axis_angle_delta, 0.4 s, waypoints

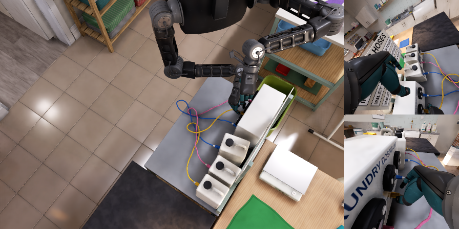R 405 70 79, 43 27 -86, 53 -85 -1, 16, tips 15 25 124, 16 68 125, 6 44 70, -10 41 63. L 464 -2 407, 2 -1 -100, -94 34 -2, 41, tips 15 -8 124, 15 -85 125, 7 -43 74, -10 -40 66. Base. Camera 984 -395 1638, -39 6 -92, 26 96 -5

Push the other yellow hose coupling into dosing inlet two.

right position: -4.1 -3.5 7.3; rotation: -0.87 0.27 -0.42 0.1; gripper: 1.5; thumb: 0.0 0.0 0.0; index: 0.0 0.0 0.0; middle: 0.0 -0.1 0.4; ring: 0.0 0.0 0.3
left position: 0.0 0.0 0.0; gripper: 4.1; thumb: 0.0 0.0 0.0; index: 0.0 0.0 0.0; middle: 0.0 0.0 -0.1; ring: 0.0 0.0 -0.1
base: 0.0 0.0 0.0
